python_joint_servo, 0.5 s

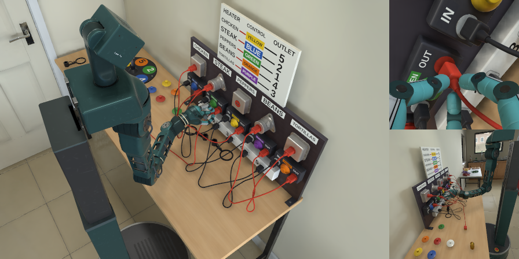R joints -45 0 93 67 40 107, 530 241 182, 91 11 -39, -39 -5 -92, 15, tips 0 -15 153, 14 8 152, -14 8 152. Torso joints 736. Base. Camera -95 -730 1308, 33 59 -73, 88 -47 1
arm.servo_j([-0.783, 0.001, 1.622, 1.161, 0.690, 1.859])
arm.gripper.move(0.015)
arm.move_thumb(0.000, -0.015, 0.153)
arm.move_index(0.014, 0.008, 0.152)
arm.move_middle(-0.014, 0.008, 0.152)
torso.move(0.736)
base.move(0.000, 0.000, 0.000)

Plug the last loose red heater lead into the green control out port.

arm.servo_j([-0.756, 0.030, 1.595, 1.154, 0.664, 1.871])
arm.gripper.move(0.007)
arm.move_thumb(0.000, -0.014, 0.153)
arm.move_index(0.012, 0.007, 0.153)
arm.move_middle(-0.012, 0.007, 0.153)
